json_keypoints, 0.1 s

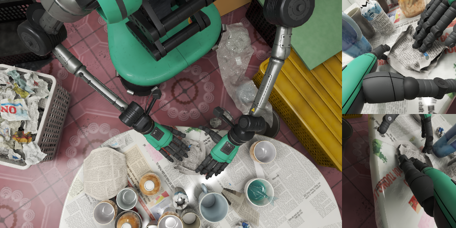R 434 -271 386, 3 1 -100, 96 29 3, 30, tips 55 104 74, 27 144 97, 4 154 102, -18 145 97, -40 123 85. L 573 -161 399, -11 -10 -99, -40 92 -5, 96, tips 94 -4 95, 26 -141 100, 4 -138 114, -17 -142 100, -37 -117 92. Camera 495 -291 1375, -12 9 -99, 59 81 0
{"right": {"points": [430.4, -272.1, 506.2, 410.5, -278.4, 385.4, 458.4, -263.7, 387.1], "thumb": [55.2, 103.7, 74.1], "index": [27.1, 144.0, 96.6], "middle": [4.2, 153.6, 101.8], "ring": [-17.6, 144.6, 97.4], "little": [-39.8, 122.9, 85.1]}, "left": {"points": [587.1, -148.8, 517.4, 550.5, -107.9, 395.9, 596.4, -214.3, 401.7], "thumb": [94.0, -3.8, 94.7], "index": [26.2, -140.6, 100.0], "middle": [3.7, -137.9, 114.2], "ring": [-16.8, -142.4, 100.2], "little": [-37.4, -117.0, 92.1]}}

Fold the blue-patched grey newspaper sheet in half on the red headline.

{"right": {"points": [431.2, -272.4, 501.9, 415.2, -277.0, 381.8, 448.7, -266.7, 382.0], "thumb": [55.1, 103.8, 74.1], "index": [27.2, 143.9, 96.7], "middle": [4.7, 145.8, 109.9], "ring": [-17.7, 144.8, 97.0]}, "left": {"points": [578.4, -151.0, 512.5, 540.5, -107.9, 392.2, 586.1, -214.6, 395.6], "thumb": [92.7, -6.5, 96.3], "index": [26.3, -141.3, 99.3], "middle": [1.0, -132.4, 117.9], "ring": [-16.8, -142.3, 100.3], "little": [-36.8, -116.7, 92.2]}}
